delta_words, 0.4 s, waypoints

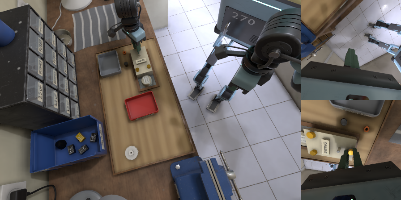R -117 570 479, -1 100 -1, -64 0 77, 14. L 219 447 202, 0 100 -1, 58 0 81, 0. Base. Camera 1532, -9 93 35, 100 9 0

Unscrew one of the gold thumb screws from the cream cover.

R down 1 away 1 ccw 42 close 3 L near 1 open 1 B500500500
